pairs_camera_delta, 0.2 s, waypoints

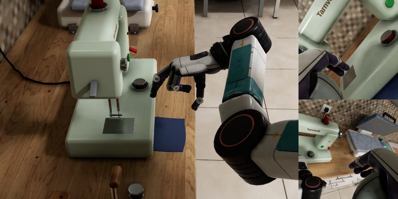R 264 -293 837, 3 82 57, -65 -41 64, 93, tips 15 -10 122, 21 103 119, 4 105 123, -13 105 119, -28 101 98. L 60 -4 1051, -32 87 38, 95 31 9, 87, tips 15 4 122, 23 -99 120, 6 -98 123, -9 -31 78, -18 -32 70. Camera 704, -3 -82 -57

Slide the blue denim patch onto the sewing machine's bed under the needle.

R: position x=+0 y=+0 z=+0 rotation rx=+0.0 ry=+0.0 rz=+0.0 | L: position x=-1 y=+1 z=+1 rotation rx=+0.0 ry=-0.1 rz=+0.6 grip=+1 thumb thumb_x=+0 thumb_y=-1 thumb_z=+0 index index_x=+0 index_y=-1 index_z=+0 middle middle_x=+0 middle_y=+0 middle_z=+0 ring ring_x=+0 ring_y=+0 ring_z=-1 little little_x=+0 little_y=+0 little_z=+1
